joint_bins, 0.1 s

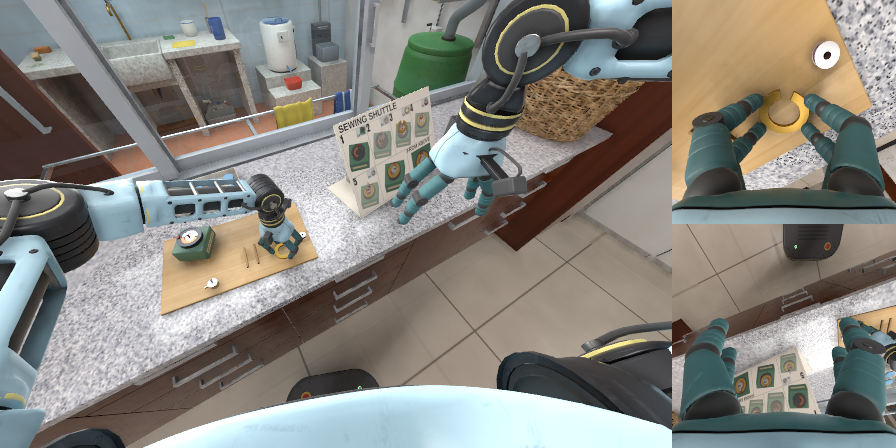R joints -13 130 37 125 -48 81 140, 351 -216 316, 0 0 -100, 0 100 0, 112, tips 19 -66 131, 19 66 131, -19 66 131, -19 -66 131. L joints 90 23 -116 85 -87 64 -53, 492 92 24, 0 0 -100, -41 -91 0, 41, tips 19 28 131, 19 -29 131, -19 -29 131, -19 29 131. Torso joints 817. Base. Camera 128 -12 590, 60 -9 -79, -14 -99 0

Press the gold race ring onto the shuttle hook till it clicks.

128 128 128 128 128 128 128 255 128 128 128 128 128 128 128 128 128 128 128 128 128 128 128 128 128 128 128 65 128 126 127 128 131 127 128 131 127 128 125 127 128 128 128 128
